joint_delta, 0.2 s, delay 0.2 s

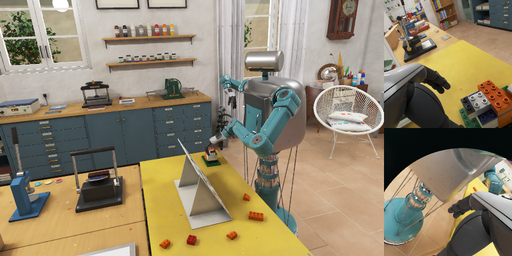R joints -54 41 89 136 129 -115 -74, 102 -399 290, 1 0 -100, 0 100 0, 96, tips 15 -12 123, 21 106 124, 4 106 125. L joints 56 28 -85 124 14 -80 99, 392 -8 120, 1 -35 -94, -100 1 -2, 82, tips 16 2 125, 21 -93 126, 4 -96 125. Torso joints 337. Base. Camera 853 1319 756, -22 -92 -33, -97 25 -5

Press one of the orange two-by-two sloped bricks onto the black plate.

R500501500500500500500500t500500500i500500500 L472629519574525410564466t500481500i500516500m500519500 B500500500
